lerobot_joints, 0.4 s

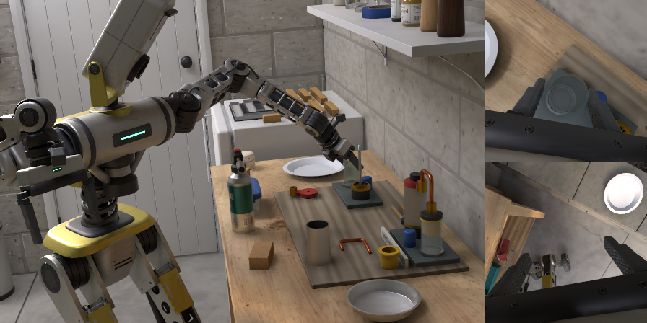R joints 132 85 -101 123 -79 104 -136, 339 -360 316, 22 -1 -97, -9 -100 -1, 110. L joints 58 109 -93 90 52 -40 84, 241 749 98, 19 61 -77, 95 -30 0, 63. Torso joints 357. Base. Camera 1368 -1006 772, -64 71 -29, 75 65 -8
{"right_j1.pos": 132.2, "right_j2.pos": 85.2, "right_j3.pos": -101.2, "right_j4.pos": 123.0, "right_j5.pos": -78.7, "right_j6.pos": 104.2, "right_j7.pos": -136.3, "right_grip.pos": 100, "left_j1.pos": 57.7, "left_j2.pos": 108.9, "left_j3.pos": -92.7, "left_j4.pos": 90.2, "left_j5.pos": 52.0, "left_j6.pos": -40.3, "left_j7.pos": 84.3, "left_grip.pos": 57, "t1.pos": 357.2, "forward.pos": 0.0, "left.pos": 0.0, "turn_left.pos": 0.0}

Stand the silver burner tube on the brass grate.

{"right_j1.pos": 132.2, "right_j2.pos": 85.3, "right_j3.pos": -101.2, "right_j4.pos": 123.0, "right_j5.pos": -78.7, "right_j6.pos": 104.2, "right_j7.pos": -136.3, "right_grip.pos": 100, "left_j1.pos": 57.7, "left_j2.pos": 109.9, "left_j3.pos": -91.9, "left_j4.pos": 91.3, "left_j5.pos": 52.3, "left_j6.pos": -41.0, "left_j7.pos": 83.9, "left_grip.pos": 57, "t1.pos": 357.2, "forward.pos": 0.0, "left.pos": 0.1, "turn_left.pos": 0.0}
